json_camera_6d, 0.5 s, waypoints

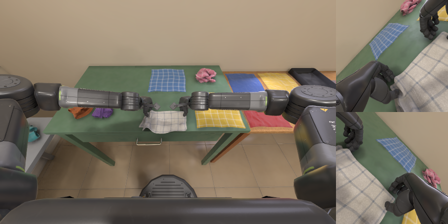R 87 -3 674, 0 60 80, -21 -78 59, 30, tips 15 24 124, 21 69 125, 4 69 125, -12 70 122, -28 72 109. L -112 -1 671, 0 61 80, -21 78 -59, 29, tips 15 -25 124, 21 -69 125, 4 -69 125, -13 -70 122, -27 -72 109. Base. Head 0 52. Camera 1413, 0 -60 -80
{"right": {"position": [0.087, -0.003, 0.674], "rotation": [-0.977, 0.167, -0.131, -0.212, -0.780, 0.589], "gripper": 0.030, "thumb": [0.015, 0.024, 0.124], "index": [0.021, 0.069, 0.125], "middle": [0.004, 0.069, 0.125], "ring": [-0.012, 0.070, 0.122], "little": [-0.028, 0.072, 0.109]}, "left": {"position": [-0.112, -0.001, 0.671], "rotation": [0.978, 0.168, -0.124, -0.209, 0.778, -0.593], "gripper": 0.029, "thumb": [0.015, -0.025, 0.124], "index": [0.021, -0.069, 0.125], "middle": [0.004, -0.069, 0.125], "ring": [-0.013, -0.070, 0.122], "little": [-0.027, -0.072, 0.109]}, "base": [0.000, 0.000, 0.000], "head": [-0.001, 0.907]}

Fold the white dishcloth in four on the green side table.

{"right": {"position": [0.088, 0.000, 0.677], "rotation": [-0.977, 0.167, -0.130, -0.212, -0.780, 0.588], "gripper": 0.030, "thumb": [0.015, 0.024, 0.124], "index": [0.021, 0.070, 0.125], "middle": [0.004, 0.070, 0.125], "ring": [-0.012, 0.070, 0.122], "little": [-0.028, 0.072, 0.109]}, "left": {"position": [-0.113, 0.002, 0.675], "rotation": [0.978, 0.167, -0.125, -0.209, 0.778, -0.592], "gripper": 0.030, "thumb": [0.015, -0.024, 0.124], "index": [0.021, -0.069, 0.125], "middle": [0.004, -0.069, 0.125], "ring": [-0.013, -0.070, 0.122], "little": [-0.027, -0.072, 0.109]}, "base": [0.000, 0.000, 0.000], "head": [-0.001, 0.907]}
